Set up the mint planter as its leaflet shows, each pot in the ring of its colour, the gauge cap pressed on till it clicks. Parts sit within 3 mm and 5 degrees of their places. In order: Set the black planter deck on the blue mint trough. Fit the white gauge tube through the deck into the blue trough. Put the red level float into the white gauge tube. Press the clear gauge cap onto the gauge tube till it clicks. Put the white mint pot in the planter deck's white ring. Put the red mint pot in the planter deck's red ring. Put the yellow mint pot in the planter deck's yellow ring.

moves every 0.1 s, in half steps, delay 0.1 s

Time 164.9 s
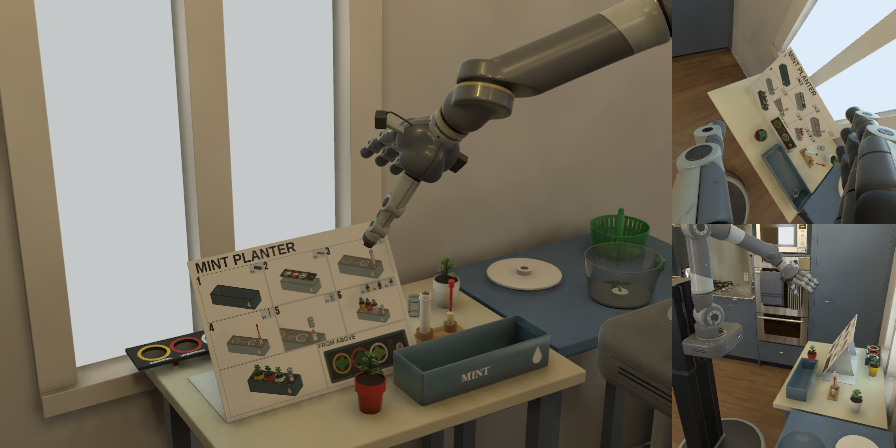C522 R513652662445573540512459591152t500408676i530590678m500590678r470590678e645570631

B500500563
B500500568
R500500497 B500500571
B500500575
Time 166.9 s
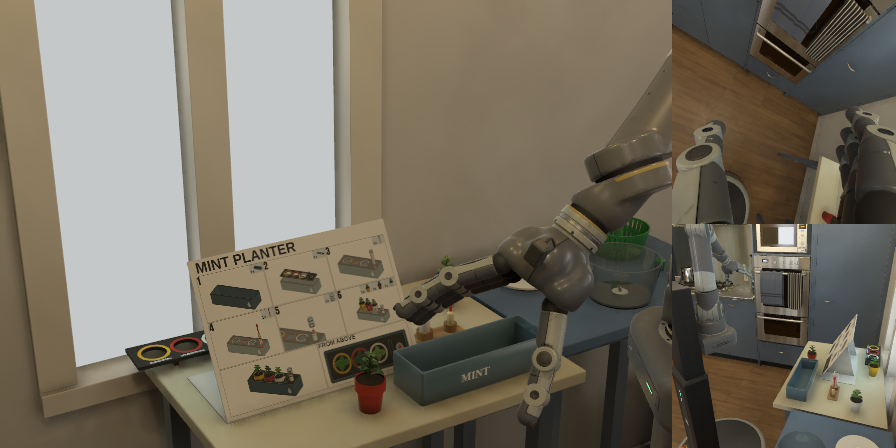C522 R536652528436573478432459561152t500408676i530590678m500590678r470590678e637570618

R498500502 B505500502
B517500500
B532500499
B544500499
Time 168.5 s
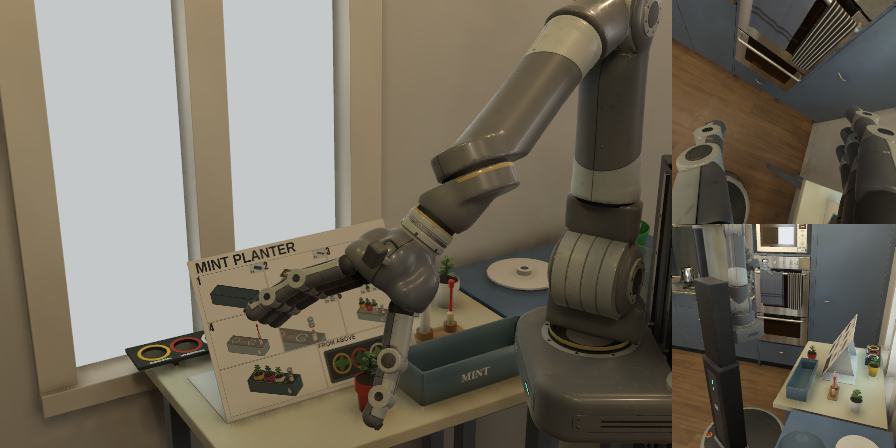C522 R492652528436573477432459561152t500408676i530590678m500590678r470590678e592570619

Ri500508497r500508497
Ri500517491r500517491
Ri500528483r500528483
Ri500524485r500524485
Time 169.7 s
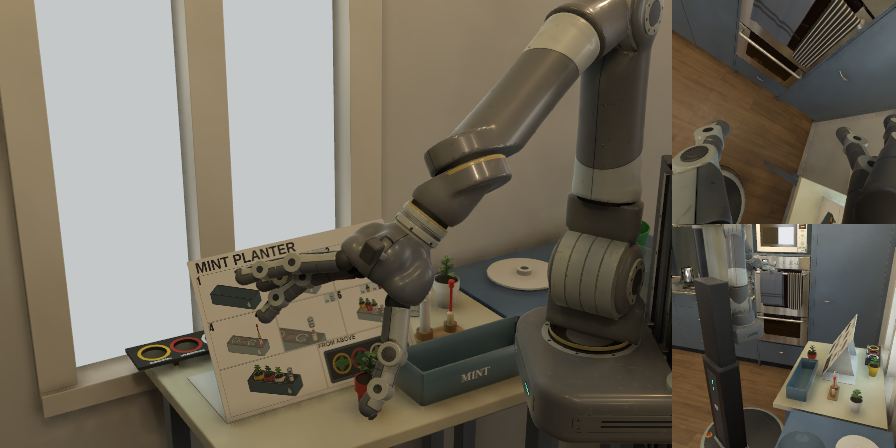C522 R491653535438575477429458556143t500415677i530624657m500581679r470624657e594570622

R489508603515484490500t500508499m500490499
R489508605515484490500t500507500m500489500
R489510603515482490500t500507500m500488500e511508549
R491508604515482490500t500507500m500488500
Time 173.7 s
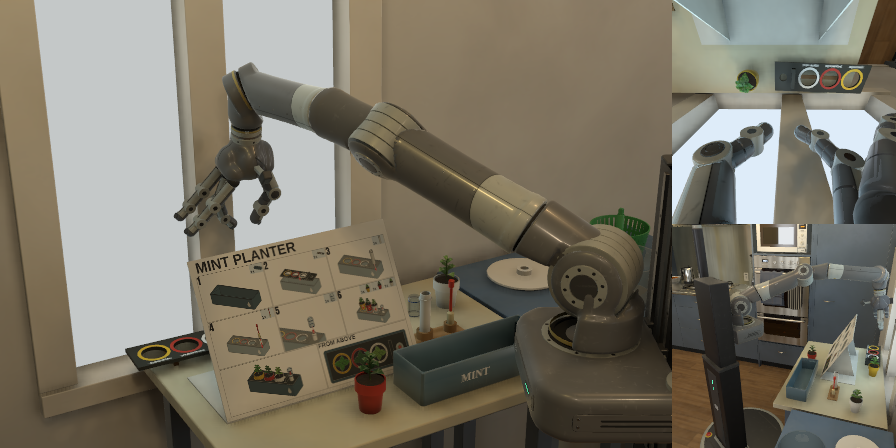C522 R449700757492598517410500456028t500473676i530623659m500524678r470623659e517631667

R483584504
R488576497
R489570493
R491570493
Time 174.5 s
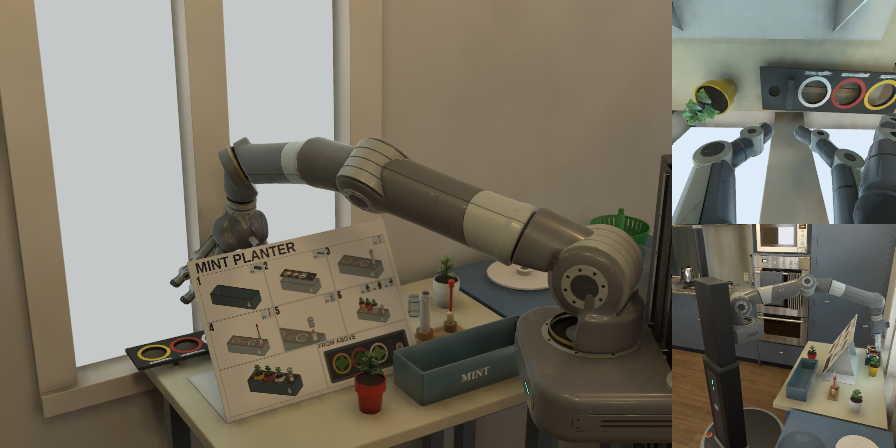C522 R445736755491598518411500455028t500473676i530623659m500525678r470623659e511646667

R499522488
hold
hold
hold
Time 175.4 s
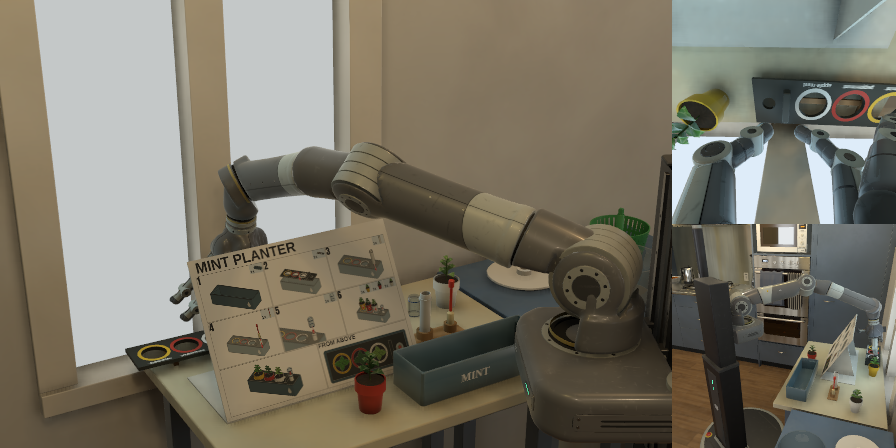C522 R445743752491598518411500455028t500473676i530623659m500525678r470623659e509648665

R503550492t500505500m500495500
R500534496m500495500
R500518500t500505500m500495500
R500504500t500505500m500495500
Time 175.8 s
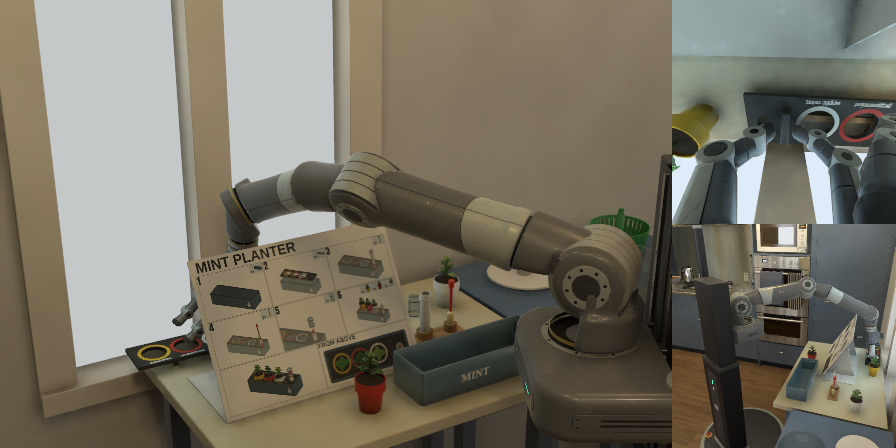C522 R446753751491598518411500454020t500477676i530622659m500520678r470622659e509651665

Rt500505500m500495500
Rt500505500m500495500
Rt500505500m500495500
Rt500501500m500499500
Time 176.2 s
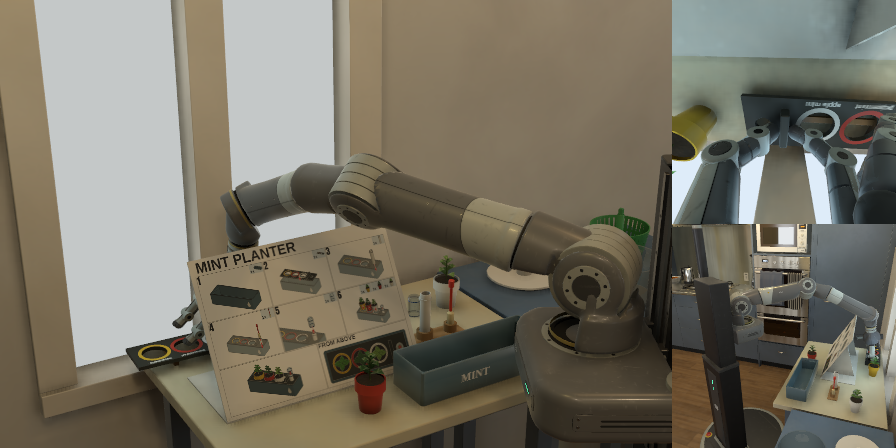C522 R445753751490598518411500454009t500483676i530622659m500515679r470622659e509651665

Rt500508496i500501499m500487494r500501499
Rt500516492i500497502m500474486r500498502
Rt500523488i500494505m500464479r500494505
Ri500492506m500465480r500492507
Rt500523488i500494504m500466481r500491506
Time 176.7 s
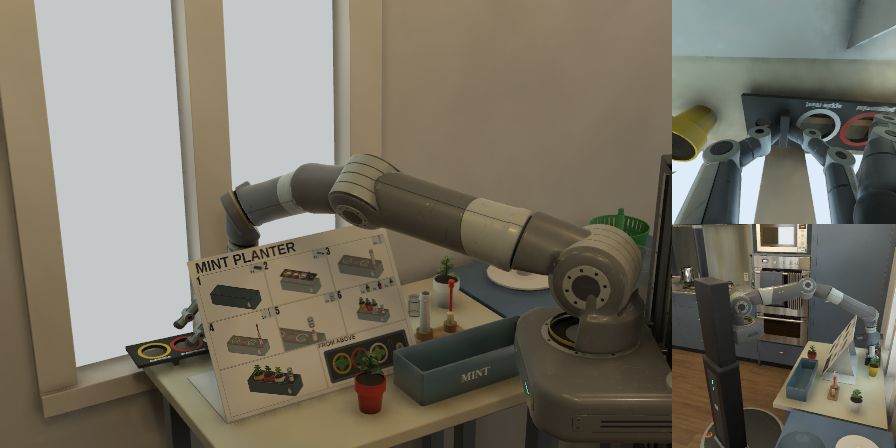C522 R446753751491598518411500454007t500483675i530617664m500513677r470619662e509651665

Ri500496503r500493505
R500492500i500499501m500467482r500493505
R500476500r500492505
R500454504r500495503
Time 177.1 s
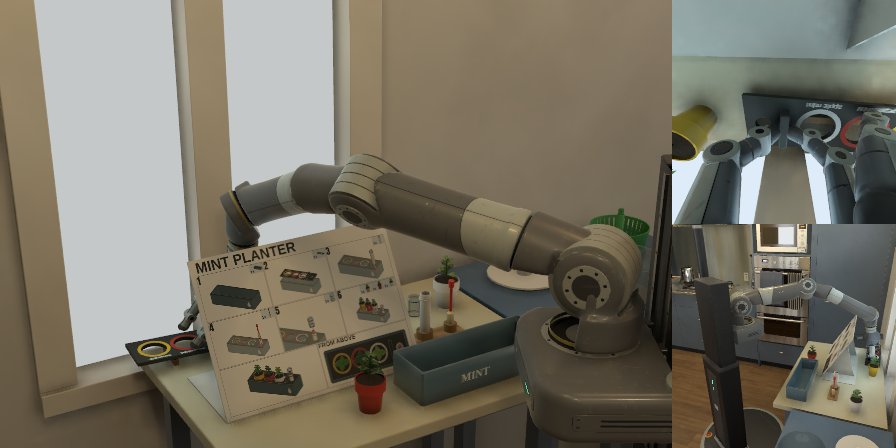C522 R446753751491598518411500454006t500483675i530608670m500513677r470610669e509651665

R499432512i500499500r500499500
R498420520r500498501
R499412524e511482511
R506410523t500524488i500495503r500495503e513478511
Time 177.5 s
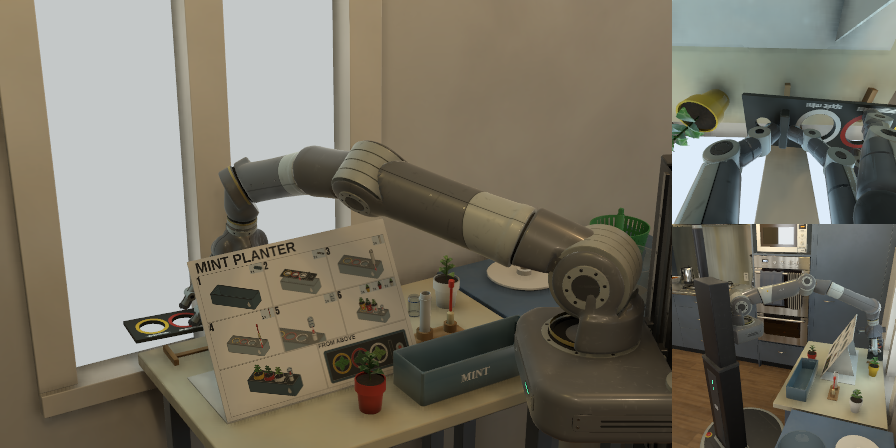C522 R445739753491598519411500454006t500483675i530607670m500513677r470605672e511645666

R517406514i500493504
R527402507
R532400499
R534402498i500496502
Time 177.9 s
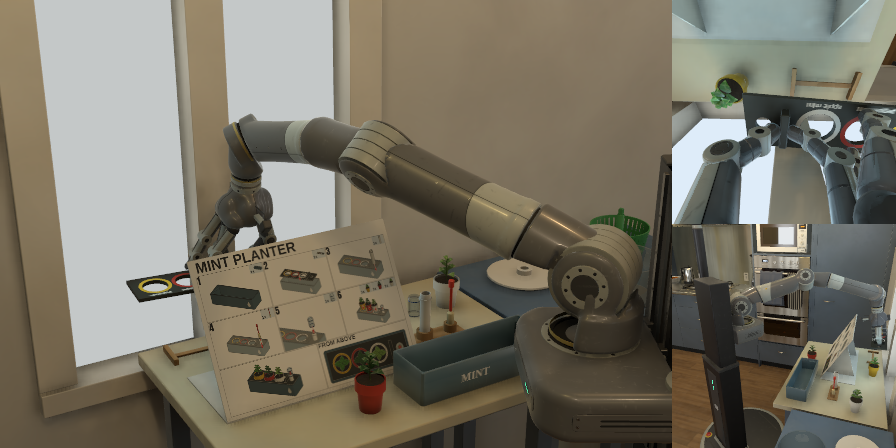C522 R449719757490598519411500454006t500483675i530603673m500513677r470600674e514636666

R537404496
R541406496
R549412493i500496502e523442476
R558418488
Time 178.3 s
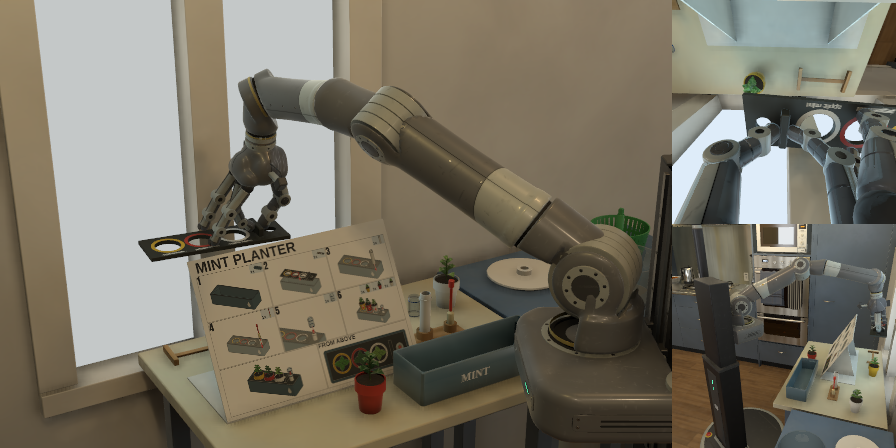C522 R458694756490598519411500454006t500483675i530602673m500513677r470600675e520618660

R566424485
R576430484
R583440481500498498500
R587450477
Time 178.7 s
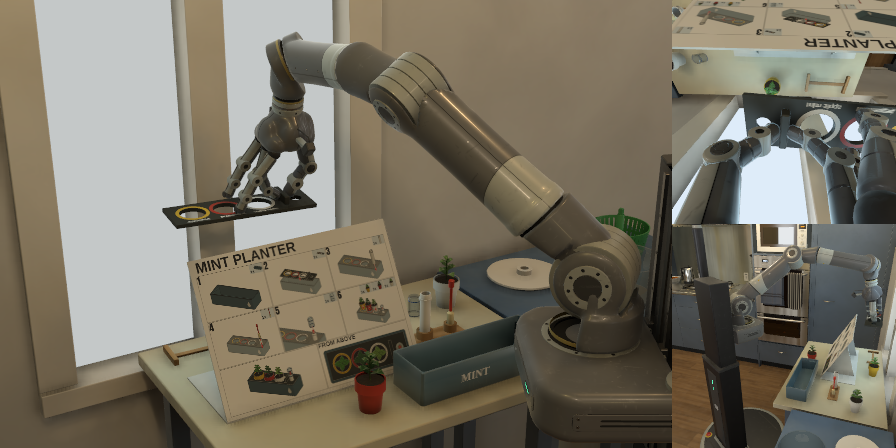C522 R474678753490598519411500454006t500483675i530601674m500513677r470600675e529602652

R591460476e548442463
R595466476498500500500e550448465
R597476474e556450468
R599484474498498498500e558452470
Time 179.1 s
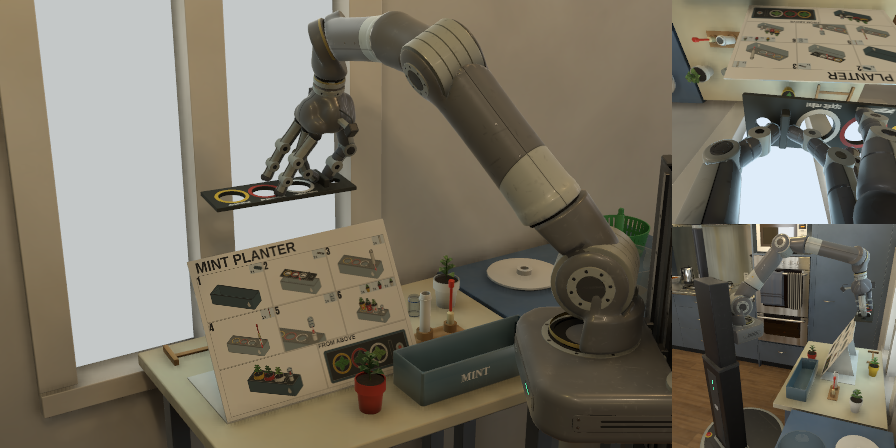C522 R491670748490598519412500453006t500483675i530601674m500513677r470600675e538592645

R599494476
R599506478
R599520478i500497501
R597530478498500500500
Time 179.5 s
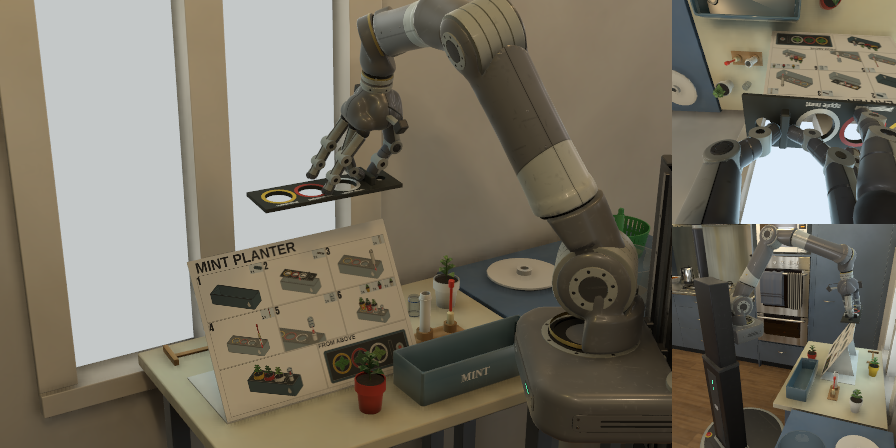C522 R516670742490598519412500452005t500485675i530598675m500513677r470600675e555580637

R592538482
R588546483i500498501
R584554485e526490497
R582556487
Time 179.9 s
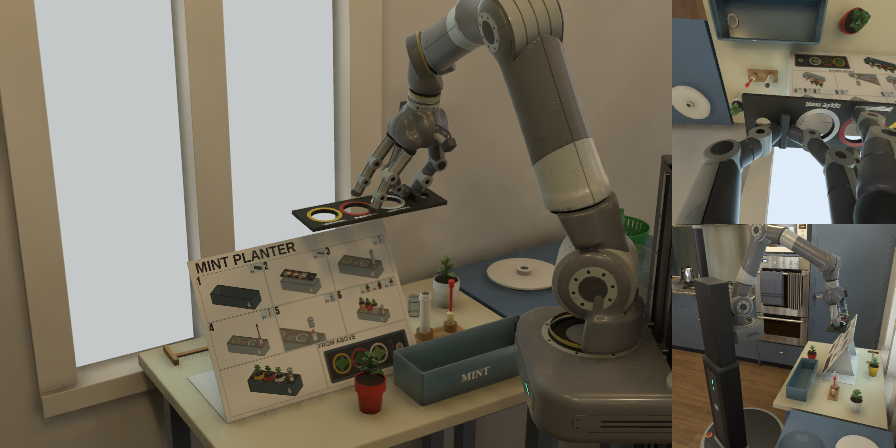C522 R534678739490598518412500452005t500485675i530596676m500513677r470600675e564576636

R582556487
R584558487
R582558487
R578560486
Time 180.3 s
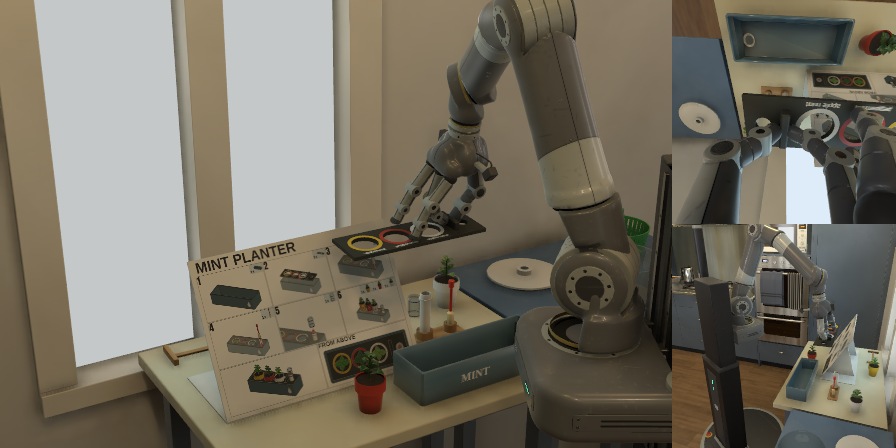C522 R553691736490598518412500452005t500485675i530595676m500513677r470600675e568575637

R574564486
R568572485
R558580486
R543586489e482524556
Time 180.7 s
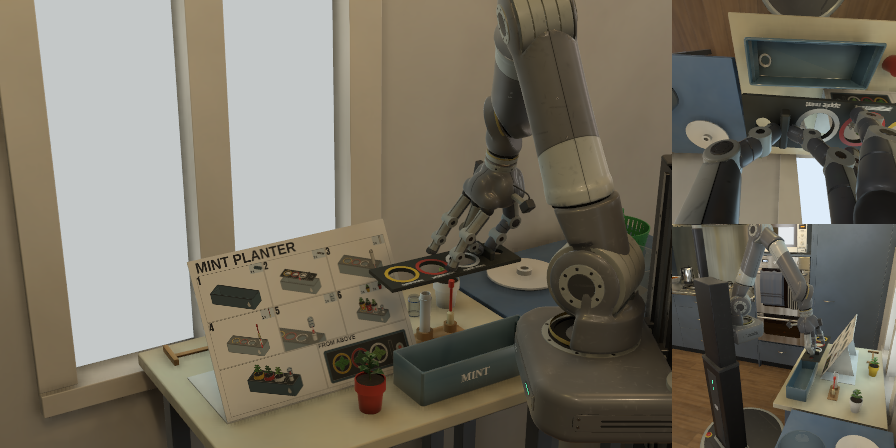C522 R570706733490598518412500452005t500485675i530595676m500513677r470600675e569576644

R529592489
R515584490
R507562493e507520547
R503540494e515510532
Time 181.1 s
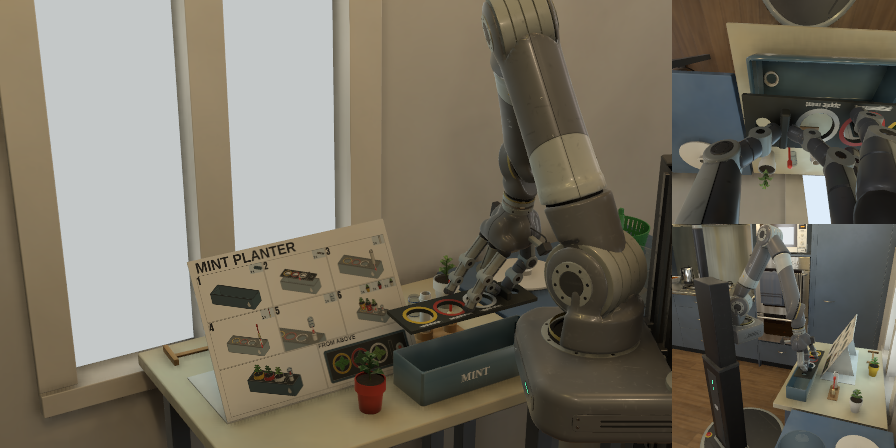C522 R577728730491598518412500452005t500485675i530595676m500513677r470600675e567583660

R498516498e510504515
Re506500503
hold
hold
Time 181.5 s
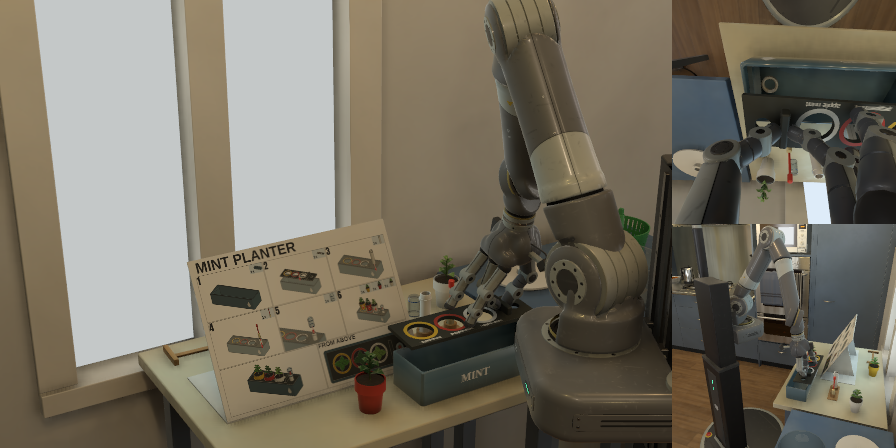C522 R577732730490598518412500452005t500485675i530595676m500513677r470600675e568584662

hold
R509506487494498503500e515500508
R519516474489494505500e530502517
R519526474489494505500e533506526
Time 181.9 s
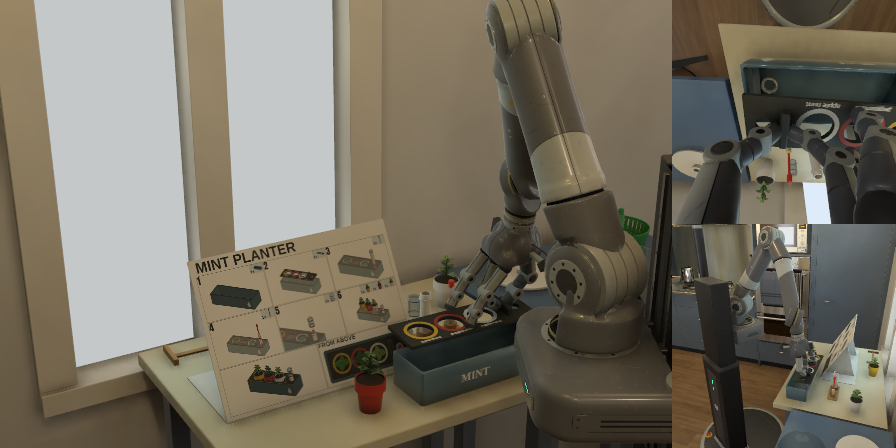C522 R578733728489598515413498451005t500485675i530595676m500513677r470600675e571584663

R512530481492496503500e529510531
R505526490e521508526
R502518496e514506518
R500508498e509504507
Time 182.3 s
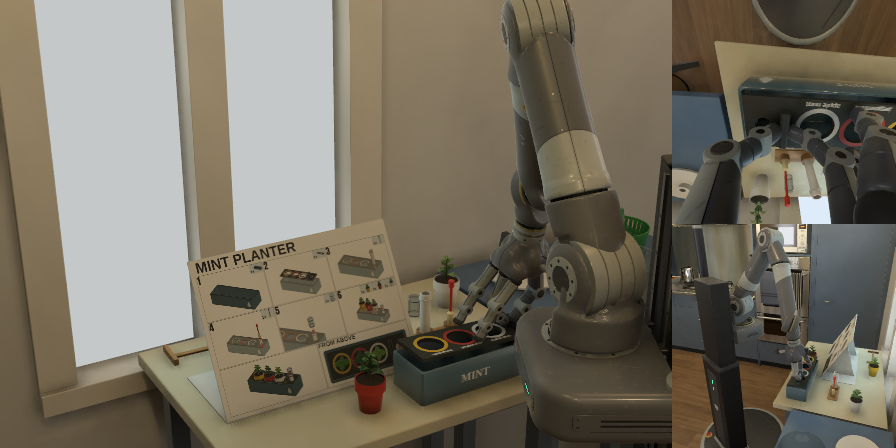C522 R580739724487599510414494449005t500485675i530595676m500513677r470600675e576586669

hold
hold
hold
R502504500500500498500
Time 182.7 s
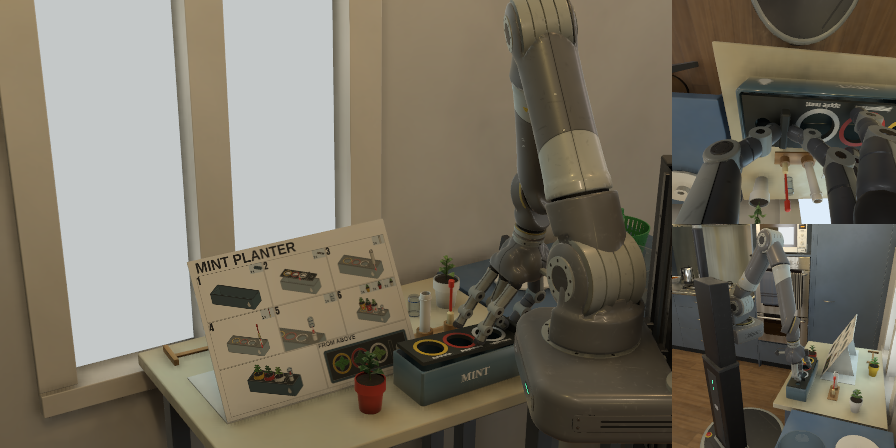C522 R580739724487599510414494449005t500485675i530595676m500513677r470600675e576586669

R502508500502500496500e501502506
R500510500503500494500e506502505
R500510498503500494500
R498506498
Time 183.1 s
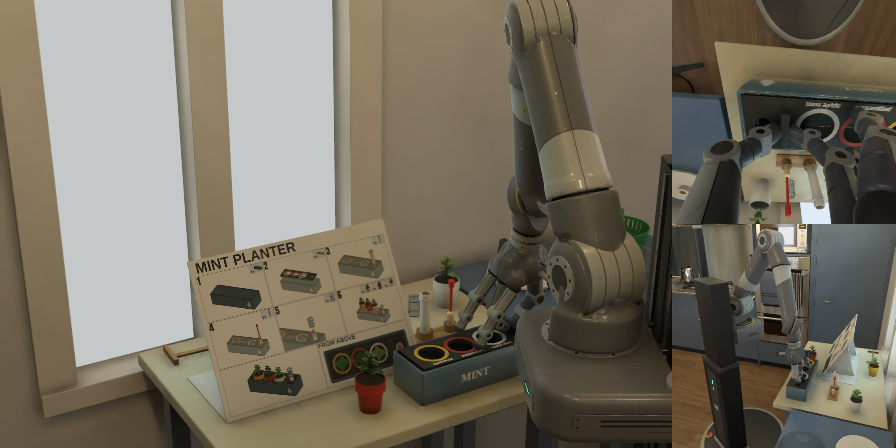C522 R581741724491599512414498449005t500485675i530595676m500513677r470600675e577586670

hold
hold
hold
R500500500500500500500t500512495m500482492
R500500500498500500500t500501500m500499500e502500502
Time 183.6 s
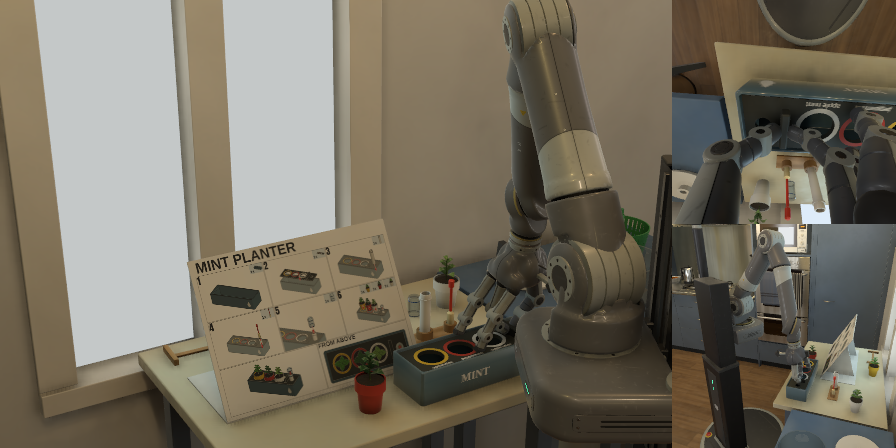C522 R580742724492599513414499449005t500485675i530595676m500513677r470600675e576587670

Rt500498500m500501500e502500502
Rt500497500m500502500
Rt500496500m500503500
hold
Rm500503500
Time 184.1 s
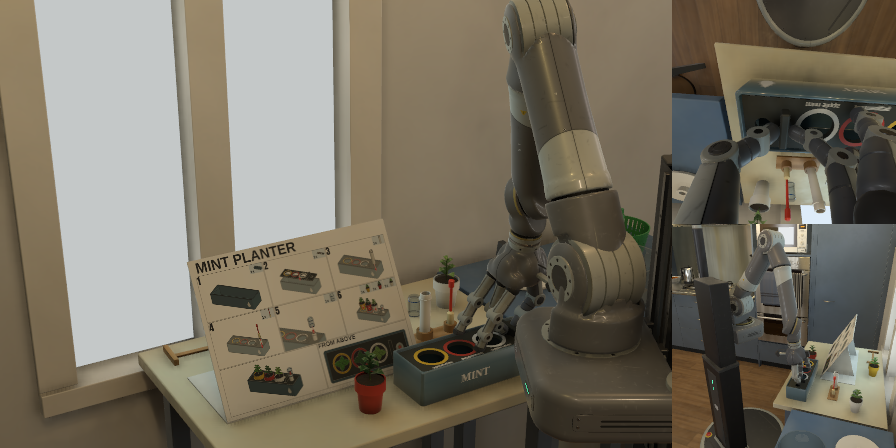C522 R580742724492599512414499449012t500481675i530595676m500517678r470600675e576587670

R500496500t500497500i500504498m500505500r500503498
R500478502500502498500t500488500i500516491m500515499r500513492e500490484
R499464510496504498500i500519489m500512500r500518488e495486475
R495460530490514495500i500519488r500518487
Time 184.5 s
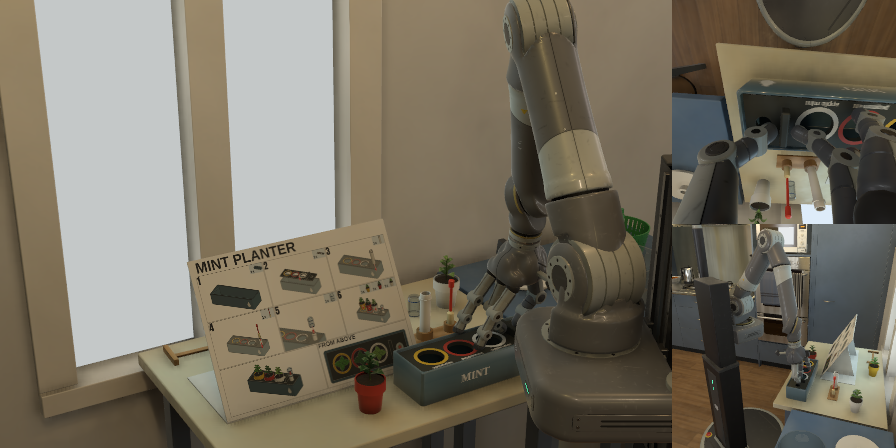C522 R580740725492599512414499449021t500477675i530599674m500522678r470603673e576585668

R490466551485526492500i500515489
R484474557481530490500t500497500i500511491r500508493
R483482548479532490500i500507494r500505496
R480488538479532492500i500504497
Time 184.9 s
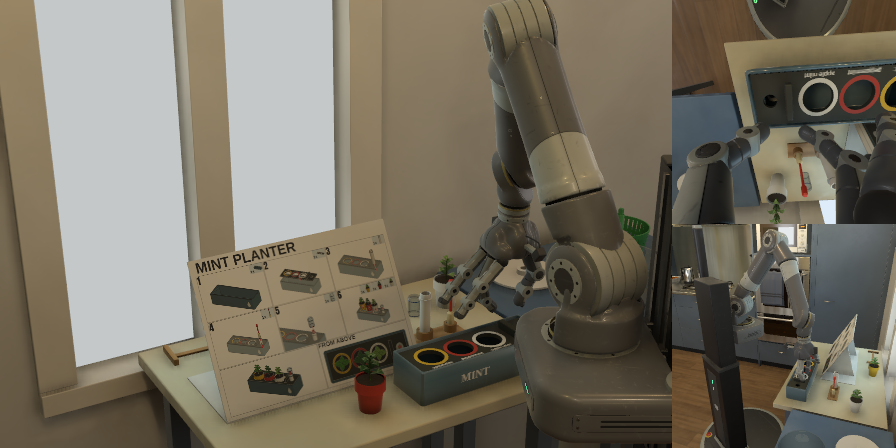C522 R578732735499600500406499467039t500468675i530621659m500530678r470622659e564590670

R476492534480530496500i500502498r500502499
R477494530480530496500
R477494524478530498500
R476494522480532500500i500504496r500501499
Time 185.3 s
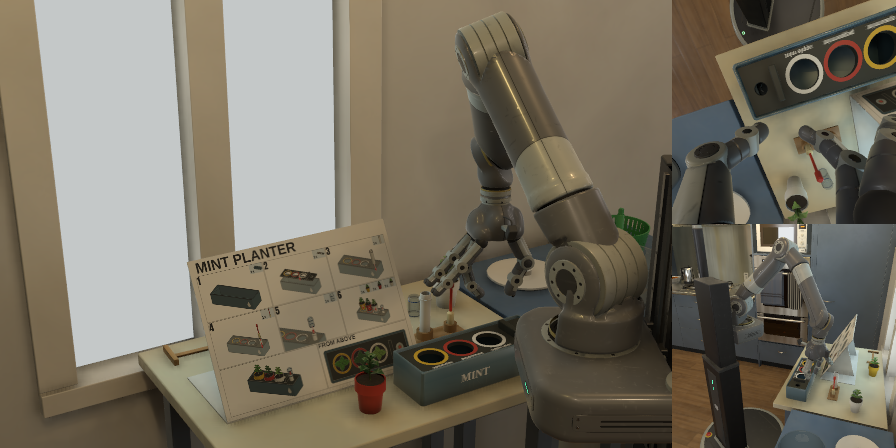C522 R574730741501599486401500488040t500467675i530622659m500530678r470624658e558597676

R478496520480532500500i500505496
R478498516480530502500
R476498514479530504500i500504496
R474496513479530506500i500501499
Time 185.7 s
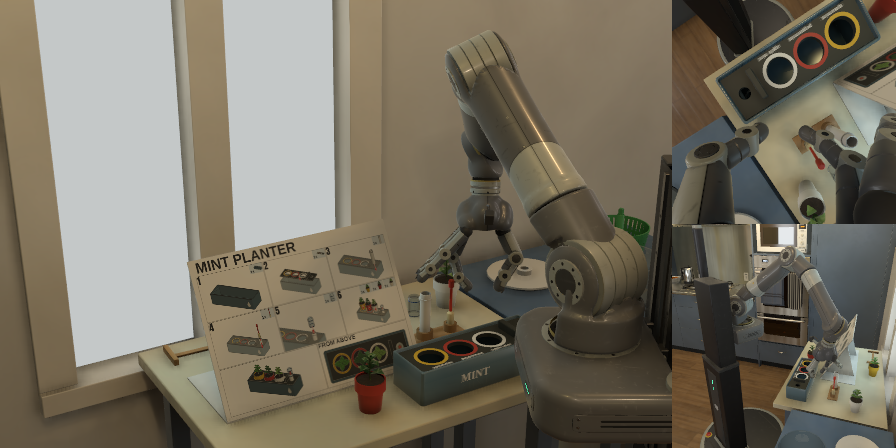C522 R568729745496596471401500513040t500467675i530623658m500530678r470623658e556606685

R475498511479530506500
R475498511479532506500
R473498511481532508500
R471498509483530510500
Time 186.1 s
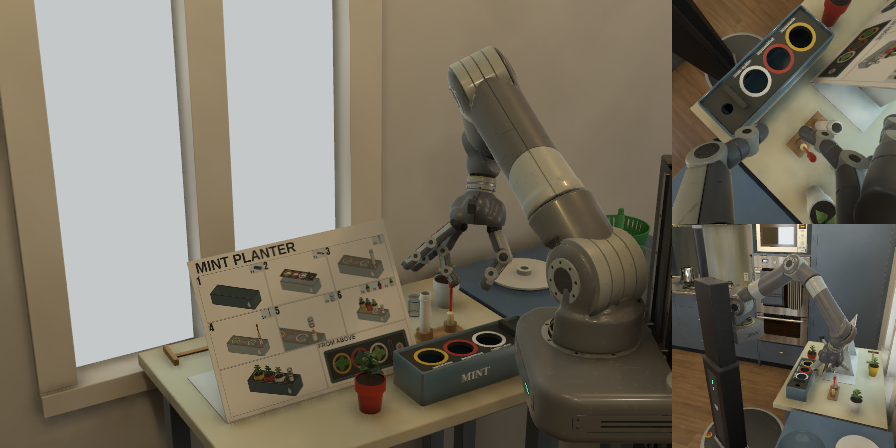C522 R561728748482589457408501539040t500467675i530625657m500530678r470623658e560616694

R469500509483530512500
R465500510483532512500e514530524
R461502510482532514500e510530521
R453502509484530514500
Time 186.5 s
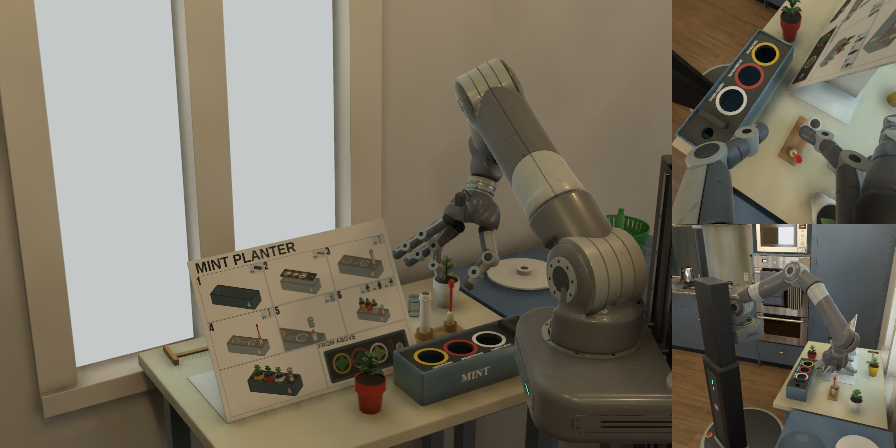C522 R555727749467581452418500557040t500467675i530624657m500530678r470623658e562621699

R449504511486528515500
R455510509489522511500
R469514507493514507500
R485508504
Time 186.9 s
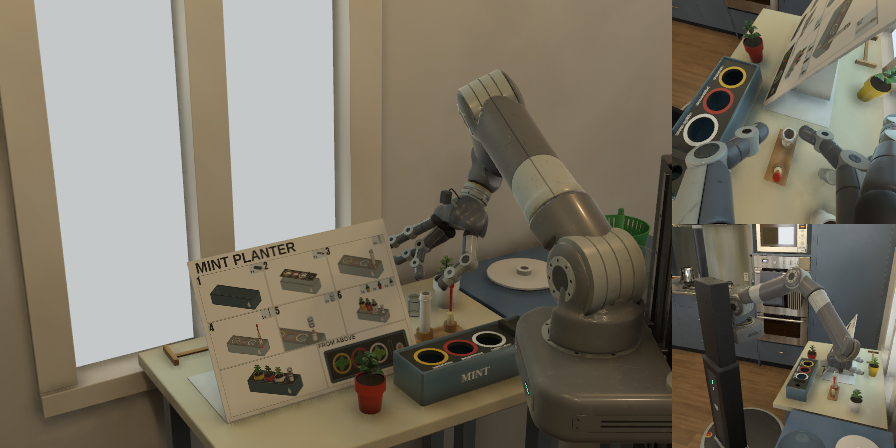C522 R544728752450572452431501573040t500467675i530624657m500530678r470623658e563627702

hold
hold
R500500498
R500504498500502500500
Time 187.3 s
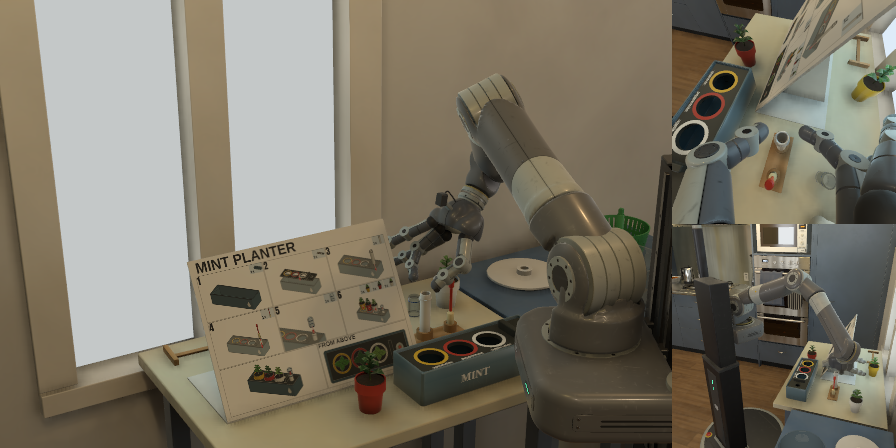C522 R542729752447571453433500575040t500467675i530624657m500530678r470623658e563628703

R502514498
R502528498
R502542500
R502550500t500504500m500496500
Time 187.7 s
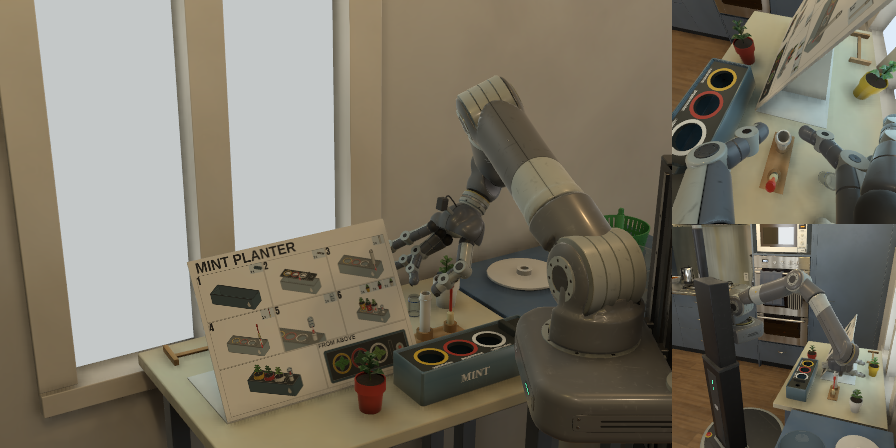C522 R542733752447571453434500575040t500467675i530624657m500530678r470623658e563630703

R500544498
R500530498m500496500
R500514500t500504500m500496500
Rt500504500m500496500
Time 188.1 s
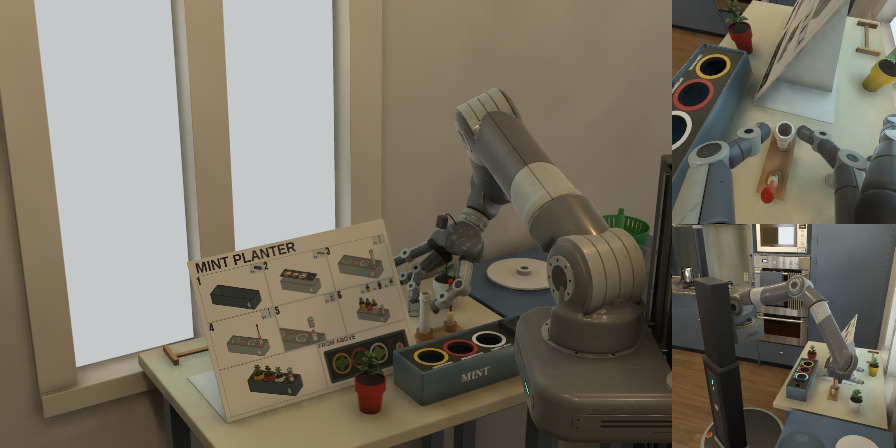C522 R542742752447570453434500575034t500470675i530624657m500527678r470623658e563636706

Rm500496500
Rt500504500m500496500
Rt500504500m500496500
Rm500496500
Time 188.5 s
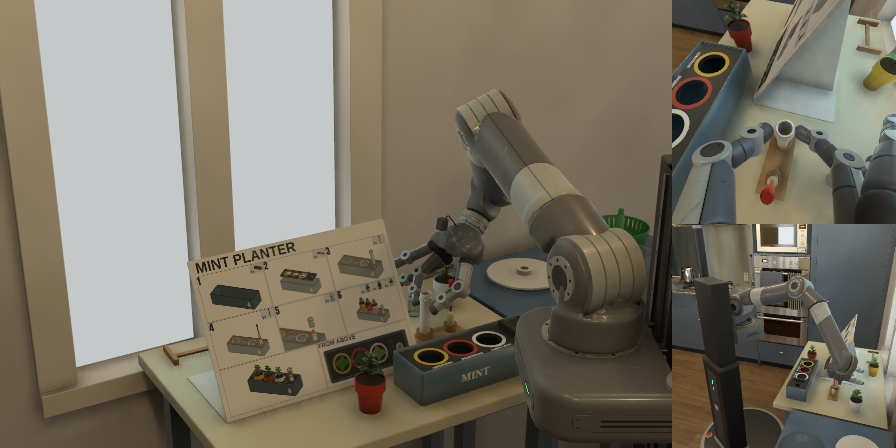C522 R542743752447571453434500575025t500474675i530624657m500523678r470623658e563636706

Rt500504500m500496500
Rm500496500
Rt500501500m500497499
Rt500509496i500497503m500483493r500499501
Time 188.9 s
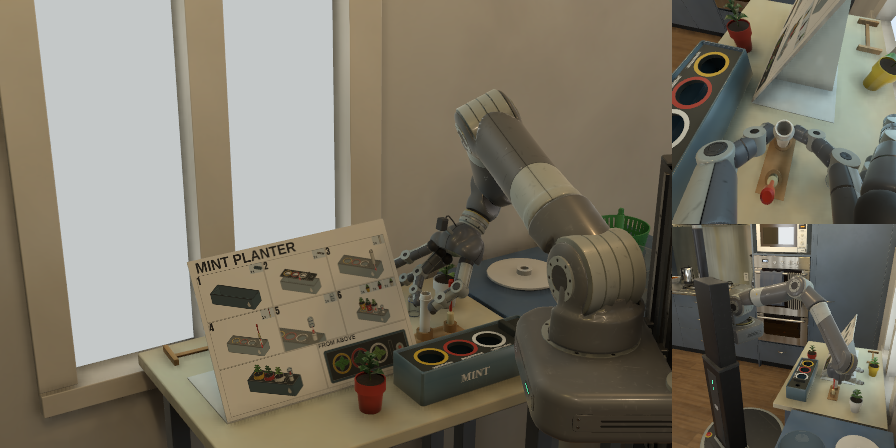C522 R542743752447571453434500575019t500477676i530624657m500520678r470623658e563636706

Rt500518492i500493506m500471486r500495504
Rt500523490i500493506m500466482r500491507
R500494500i500492506r500491507
R500476500i500492506m500466483r500492506
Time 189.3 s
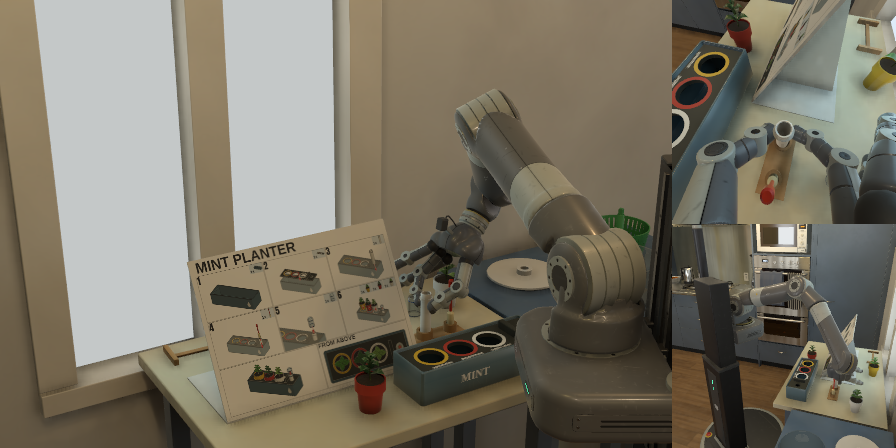C522 R542743752447571453434500575015t500479675i530619662m500517677r470618662e563636706

R504458496i500492506r500492505e495472487
R515444490500502500500i500492505r500492505
R534440482500506500500i500492505r500492505
R563442473500514500500i500493504r500492505
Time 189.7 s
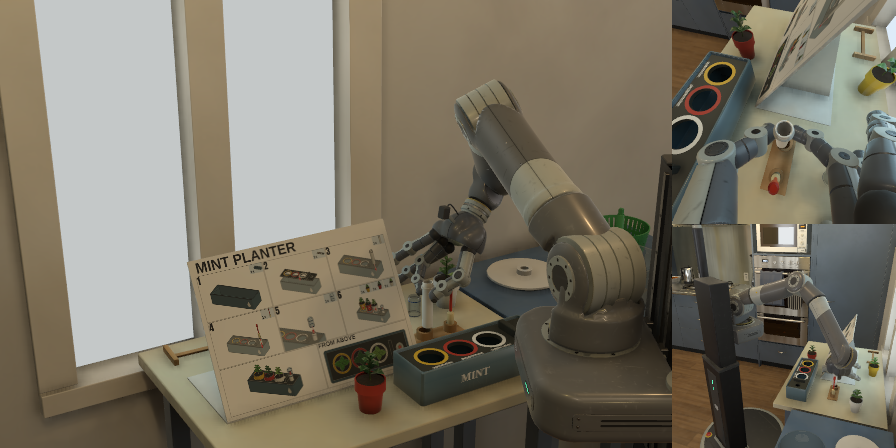C522 R544733751446571454435500576015t500479675i530609669m500517677r470607670e564626702

R586450465500522500500i500492504r500492504
R595458462498530502500e537442474
R598466464498532502500i500494503e539452478
R601474463498532500500i500494503r500496502
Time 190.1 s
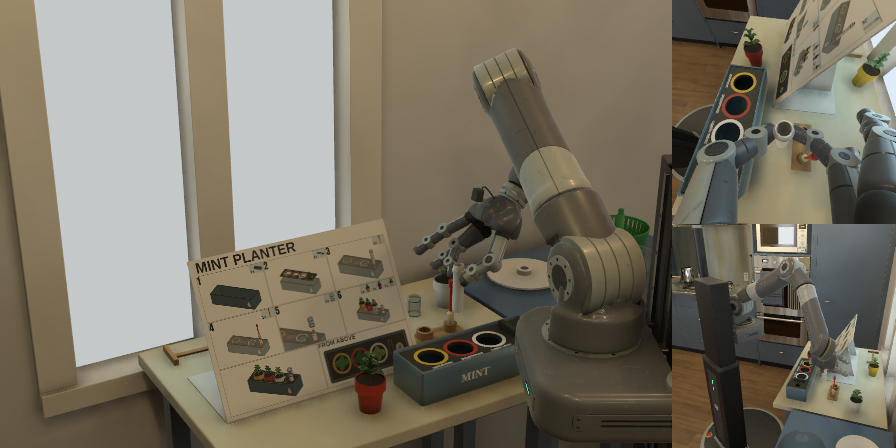C522 R563722743438571466451499587015t500479675i530600674m500517677r470599675e572612696

R597484458498530500500
R590500451498522500500
R574514450498514500500
R547524459498506500500
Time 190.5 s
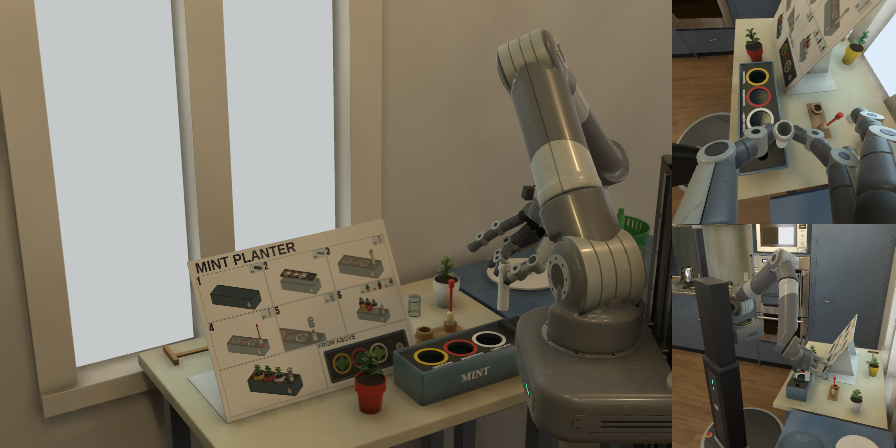C522 R584720733432570479470499596015t500479675i530595676m500517677r470595676e582606693

R523522472
R507512487
hold
hold
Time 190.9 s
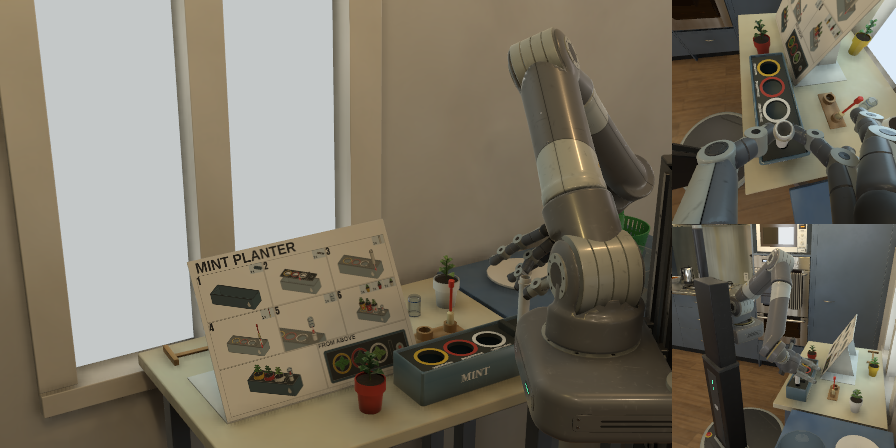C522 R589724728432570480472500596015t500479675i530595676m500517677r470595676e583607694

hold
R498512502e491510507
R498522502502500500500
R498522502
